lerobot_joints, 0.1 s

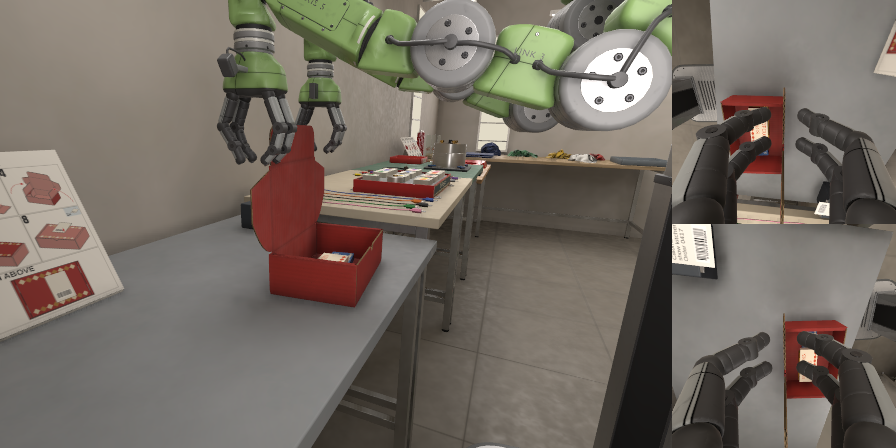R joints -6 26 72 18 68 -157 -104, 606 -147 253, -1 0 -100, -100 4 1, 28, tips 19 -22 146, 18 22 147, -18 22 146, -18 -22 146. L joints -5 30 62 25 74 -164 -103, 618 149 253, -1 0 -100, 100 -4 -1, 27, tips 18 21 146, 18 -22 147, -18 -22 147, -18 22 146. Torso joints 691. Base. Camera 344 706 300, 24 -94 -25, -97 -25 2
{"right_j1.pos": -5.5, "right_j2.pos": 26.4, "right_j3.pos": 71.7, "right_j4.pos": 17.6, "right_j5.pos": 68.1, "right_j6.pos": -157.1, "right_j7.pos": -104.2, "right_grip.pos": 22, "right_thumb_x.pos": 18.5, "right_thumb_y.pos": -22.1, "right_thumb_z.pos": 146.5, "right_index_x.pos": 18.4, "right_index_y.pos": 21.9, "right_index_z.pos": 146.6, "right_middle_x.pos": -18.4, "right_middle_y.pos": 21.9, "right_middle_z.pos": 146.4, "right_ring_x.pos": -18.4, "right_ring_y.pos": -21.9, "right_ring_z.pos": 146.5, "left_j1.pos": -5.2, "left_j2.pos": 30.5, "left_j3.pos": 62.4, "left_j4.pos": 24.7, "left_j5.pos": 73.8, "left_j6.pos": -163.6, "left_j7.pos": -103.2, "left_grip.pos": 22, "left_thumb_x.pos": 18.4, "left_thumb_y.pos": 21.5, "left_thumb_z.pos": 146.4, "left_index_x.pos": 18.4, "left_index_y.pos": -21.7, "left_index_z.pos": 146.5, "left_middle_x.pos": -18.4, "left_middle_y.pos": -22.0, "left_middle_z.pos": 146.7, "left_ring_x.pos": -18.4, "left_ring_y.pos": 21.7, "left_ring_z.pos": 146.4, "t1.pos": 690.7, "forward.pos": 0.0, "left.pos": 0.0, "turn_left.pos": 0.0}

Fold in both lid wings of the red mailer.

{"right_j1.pos": -5.5, "right_j2.pos": 22.3, "right_j3.pos": 70.4, "right_j4.pos": 20.4, "right_j5.pos": 63.3, "right_j6.pos": -151.4, "right_j7.pos": -108.6, "right_grip.pos": 14, "right_thumb_x.pos": 18.5, "right_thumb_y.pos": -17.5, "right_thumb_z.pos": 146.0, "right_index_x.pos": 18.4, "right_index_y.pos": 16.3, "right_index_z.pos": 145.5, "right_middle_x.pos": -18.4, "right_middle_y.pos": 16.3, "right_middle_z.pos": 145.4, "right_ring_x.pos": -18.4, "right_ring_y.pos": -16.4, "right_ring_z.pos": 145.5, "left_j1.pos": -5.3, "left_j2.pos": 27.1, "left_j3.pos": 60.3, "left_j4.pos": 27.7, "left_j5.pos": 67.0, "left_j6.pos": -156.1, "left_j7.pos": -110.3, "left_grip.pos": 13, "left_thumb_x.pos": 18.4, "left_thumb_y.pos": 17.4, "left_thumb_z.pos": 145.9, "left_index_x.pos": 18.4, "left_index_y.pos": -16.1, "left_index_z.pos": 145.5, "left_middle_x.pos": -18.4, "left_middle_y.pos": -15.9, "left_middle_z.pos": 145.8, "left_ring_x.pos": -18.4, "left_ring_y.pos": 16.1, "left_ring_z.pos": 145.4, "t1.pos": 691.1, "forward.pos": 0.0, "left.pos": 0.1, "turn_left.pos": 0.0}
